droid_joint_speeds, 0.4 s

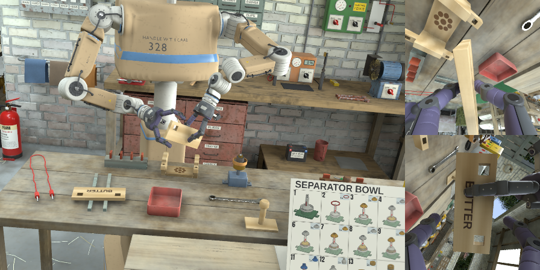R joints 26 27 -109 109 66 -18 -6, 342 -29 211, 81 56 -14, -14 43 89, 99, tips 0 -59 146, 0 57 147. L joints 73 24 -96 110 -49 -26 5, 357 21 187, 21 -50 -84, 92 39 0, 5, tips 0 8 144, 0 -14 145. Torso joints 664. Base. Camera 1776 -400 812, -88 29 -38, 28 96 9

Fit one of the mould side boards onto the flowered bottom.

[0.73, 0.92, -0.10, 0.74, -1.03, -0.82, 1.65, 0.22, 0.000, 0.000, 0.000, 0.000, 0.000, 0.000, 0.02, -0.17, -0.22, 0.12, -0.27, 0.00, -0.15, 1.00, 0.000, 0.000, 0.000, 0.000, 0.000, 0.000, 0.002, 0.000, 0.000, 0.000]
